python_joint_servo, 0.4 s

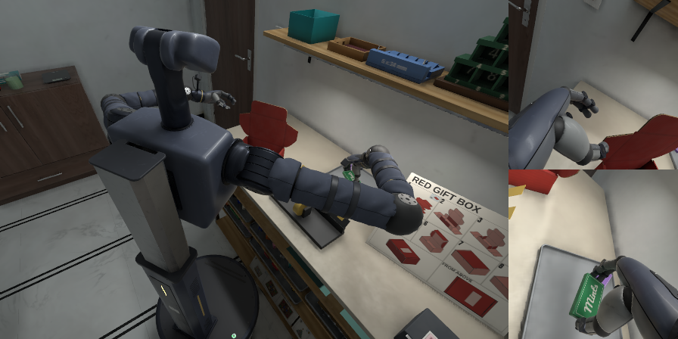R joints 33 86 -45 99 93 -42 -27, 499 -463 110, 7 -12 -99, 85 53 0, 69, tips 15 5 125, 24 89 125, 6 90 125, -10 42 56, -22 42 51. L joints 65 60 -72 93 115 -21 33, 629 184 223, 8 -89 -44, -100 -8 0, 49, tips 15 -14 124, 24 -79 125, 6 -79 125, -10 -40 66, -22 -39 59. Torso joints 711. Base. Camera -355 -392 807, 68 30 -67, 42 -91 2
right.servo_j([0.575, 1.498, -0.784, 1.729, 1.624, -0.727, -0.464])
right.gripper.move(0.069)
right.move_thumb(0.015, 0.005, 0.125)
right.move_index(0.024, 0.089, 0.125)
right.move_middle(0.006, 0.090, 0.125)
right.move_ring(-0.010, 0.042, 0.056)
right.move_little(-0.022, 0.042, 0.051)
left.servo_j([1.131, 1.050, -1.265, 1.627, 2.004, -0.371, 0.580])
left.gripper.move(0.049)
left.move_thumb(0.015, -0.014, 0.124)
left.move_index(0.024, -0.079, 0.125)
left.move_middle(0.006, -0.079, 0.125)
left.move_ring(-0.010, -0.040, 0.066)
left.move_little(-0.022, -0.039, 0.059)
torso.move(0.711)
base.move(0.000, 0.000, 0.000)

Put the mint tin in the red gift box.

right.servo_j([0.782, 1.320, -0.833, 1.995, 1.098, -1.017, 0.271])
right.gripper.move(0.054)
right.move_thumb(0.017, 0.043, 0.119)
right.move_index(0.022, 0.068, 0.124)
right.move_middle(0.006, 0.071, 0.122)
right.move_ring(-0.010, 0.043, 0.055)
left.servo_j([1.132, 1.050, -1.265, 1.627, 2.005, -0.372, 0.580])
left.move_little(-0.021, -0.039, 0.059)
